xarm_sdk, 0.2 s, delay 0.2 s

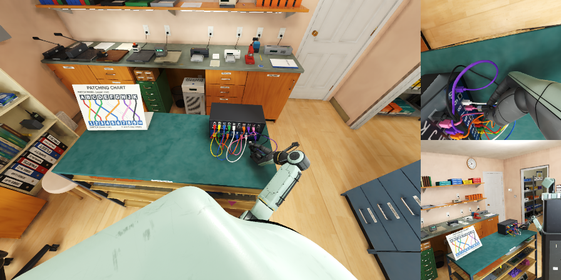R 518 345 940, -16 98 -8, -7 -9 -99, 0, tips 19 45 149, 21 69 151, 8 54 76, -13 52 67. Base. Head 59 52. Camera 69 64 1606, 32 53 -79, 86 -51 0
arm.set_servo_cartesian([518.0, 345.5, 939.9, -94.6, 4.7, 8.6])
arm.set_gripper_position(0)
arm.move_thumb(19.2, 44.6, 148.8)
arm.move_index(21.4, 69.4, 150.6)
arm.move_middle(8.4, 54.0, 76.1)
arm.move_ring(-13.3, 52.1, 67.1)
base.move(0.0, 0.0, 0.0)
head.move(59.0, 52.0)

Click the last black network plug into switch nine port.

arm.set_servo_cartesian([547.9, 364.6, 923.6, -96.7, 6.8, 8.1])
arm.set_gripper_position(1)
arm.move_thumb(21.3, 66.5, 140.8)
arm.move_index(25.1, 47.6, 141.9)
arm.move_middle(8.3, 53.9, 75.9)
arm.move_ring(-13.3, 52.2, 67.1)
